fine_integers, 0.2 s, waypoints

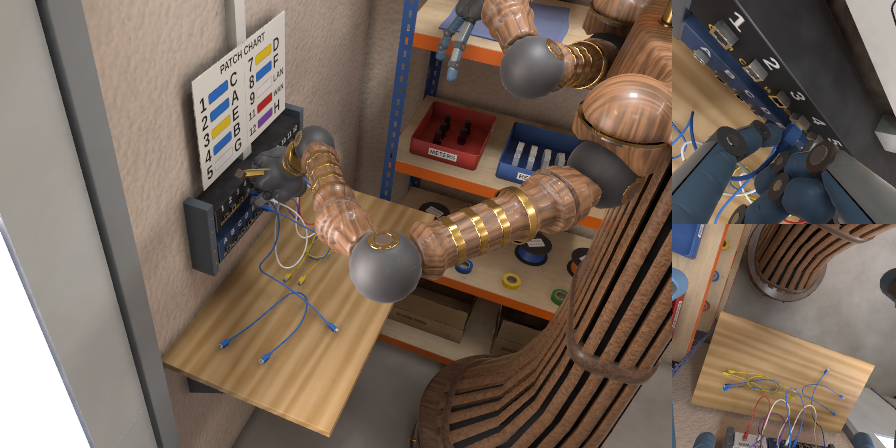R 356 -165 592, -19 14 -97, 43 90 5, 195, tips 0 -118 175, 118 0 175, 0 125 171, -125 0 171. L 782 180 319, 56 -23 -79, 82 8 56, 0, tips 0 -21 148, 17 0 182, 0 24 105, -9 -1 178. Base. Camera 266 1226 1254, 22 -72 -66, -94 -34 5
35602,-16510,59241,-6419,-28425,-1451,19540,0,-11771,17467,11764,30,17488,1,12493,17084,-12488,-11,17110,78210,18019,31882,17692,17901,3242,0,0,-2084,14841,1672,-26,18224,0,2371,10506,-881,-135,17785,0,0,0

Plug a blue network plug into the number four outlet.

35663,-16489,59252,-6418,-28424,-1450,19540,0,-11850,17461,11769,31,17482,1,12444,17121,-12493,-10,17104,78337,18079,31885,17680,17891,3236,0,0,-2592,14058,2475,-23,18326,0,2488,11039,-1672,-135,17878,19,-18,2
